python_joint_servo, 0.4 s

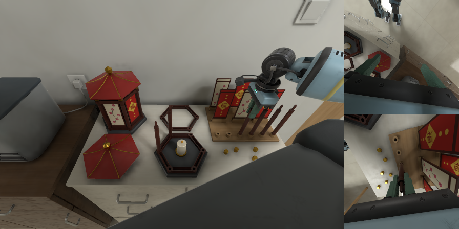R joints 78 83 -69 109 -93 88 -42, 374 -475 160, 0 0 -100, 92 -39 0, 15. L joints 124 56 -75 132 -56 105 -97, 270 226 371, 0 0 -100, 0 100 0, 110. Torso joints 501. Base. Head -23 46. Camera 110 -31 578, 64 -27 -72, -39 -92 0
right.servo_j([1.368, 1.456, -1.212, 1.905, -1.629, 1.543, -0.727])
right.gripper.move(0.015)
left.servo_j([2.173, 0.980, -1.304, 2.312, -0.981, 1.839, -1.695])
left.gripper.move(0.110)
torso.move(0.501)
base.move(0.000, 0.000, 0.000)
head.move(-0.396, 0.798)

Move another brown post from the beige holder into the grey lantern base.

right.servo_j([1.422, 1.428, -1.153, 1.975, -1.590, 1.652, -0.632])
right.gripper.move(0.005)
left.servo_j([2.172, 0.980, -1.304, 2.311, -0.982, 1.839, -1.697])
head.move(-0.394, 0.797)
